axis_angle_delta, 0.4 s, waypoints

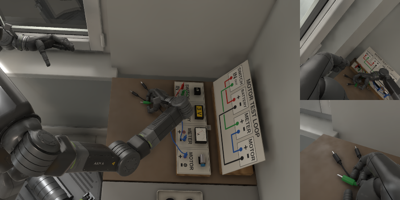R 497 -152 -2, -43 33 -84, 60 80 1, 12, tips 17 28 107, 18 66 107, 6 44 74, -10 40 66, -21 39 60. L 309 166 190, 7 -99 -15, -100 -7 -6, 96, tips 15 12 123, 21 -106 124, 4 -106 125, -13 -107 122, -28 -104 102. Base. Camera -4 -613 1202, 38 34 -86, 73 -68 6

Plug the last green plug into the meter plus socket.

right position: 0.2 0.3 0.0; rotation: -0.43 0.90 -0.11 0.4; gripper: 0.3; thumb: 0.0 0.5 0.0; index: 0.1 -0.8 0.0; middle: 0.0 0.0 0.0; ring: 0.1 0.0 0.0; little: 0.0 0.0 0.0
left position: 0.0 0.0 0.0
base: 0.0 0.0 0.0
